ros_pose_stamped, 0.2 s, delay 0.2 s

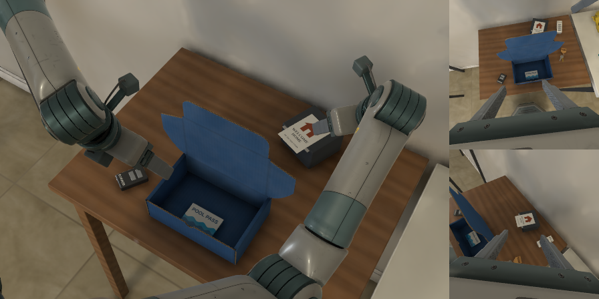R 768 -321 312, 40 39 -83, 71 -71 1, 88. L 473 -51 349, 41 -2 -91, -3 -100 1, 99. Base. Camera 71 -479 1157, 50 31 -81, 52 -85 0
right_pose: {position: {x: 0.7683, y: -0.3208, z: 0.3123}, orientation: {x: -0.884, y: -0.366, z: -0.271, w: 0.108}}
right_gripper: {position: 0.0880}
left_pose: {position: {x: 0.4728, y: -0.0508, z: 0.3488}, orientation: {x: 0.978, y: -0.012, z: 0.209, w: 0.006}}
left_gripper: {position: 0.0988}
base: {forward: 0.0000, left: 0.0000, turn_left: 0.000}

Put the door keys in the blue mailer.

right_pose: {position: {x: 0.7722, y: -0.3281, z: 0.3074}, orientation: {x: -0.884, y: -0.365, z: -0.270, w: 0.114}}
left_pose: {position: {x: 0.4770, y: -0.0580, z: 0.3468}, orientation: {x: 0.978, y: -0.013, z: 0.206, w: 0.001}}
base: {forward: 0.0022, left: -0.0028, turn_left: -0.001}
